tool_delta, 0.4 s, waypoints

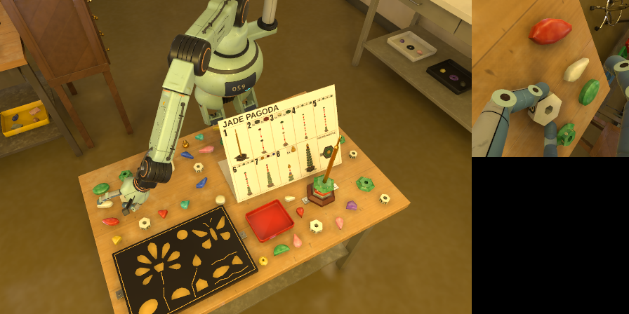R -399 1007 581, -61 79 4, -57 -48 67, 82, tips 0 -10 147, 66 38 147, -51 30 146. Base. Camera 1029, -1 79 61, 100 2 0

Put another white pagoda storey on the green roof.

R500500500500500501489i500500500m514491500 B500500500
